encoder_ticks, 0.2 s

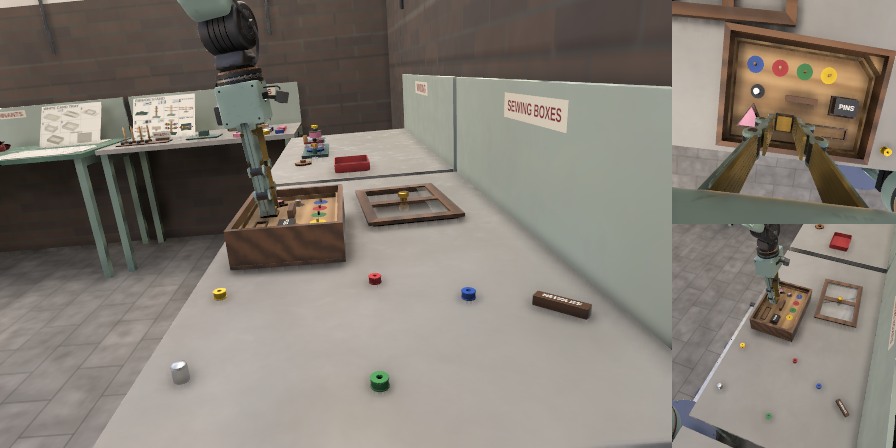R joints 25 37 101 -7 40 71, 730 -353 82, 0 -9 -100, -100 0 0, 36. Torso joints 22. Base. Camera -211 -519 328, 95 3 -31, 0 -100 -9
2330,2470,3202,1966,2501,2854,36,22,0,0,2048

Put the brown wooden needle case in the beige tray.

2330,2463,3201,1967,2509,2852,36,22,0,0,2048
